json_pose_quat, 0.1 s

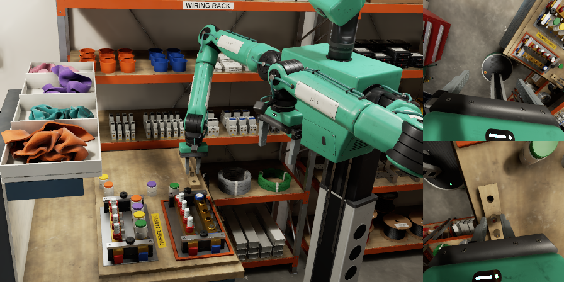R 259 -483 59, 1 1 -100, 94 -35 0, 31. L 400 140 465, 0 0 -100, 0 -100 0, 110. Base. Camera 1224 999 1039, -52 -74 -43, -83 55 6
{"right": {"position": [0.259, -0.483, 0.059], "rotation": [0.002, -0.822, -0.570, -0.005], "gripper": 0.031}, "left": {"position": [0.400, 0.140, 0.465], "rotation": [0.000, -1.000, 0.000, 0.001], "gripper": 0.110}, "base": [0.000, 0.000, 0.000]}

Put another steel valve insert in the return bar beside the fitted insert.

{"right": {"position": [0.259, -0.482, 0.060], "rotation": [0.001, -0.822, -0.570, -0.005]}}
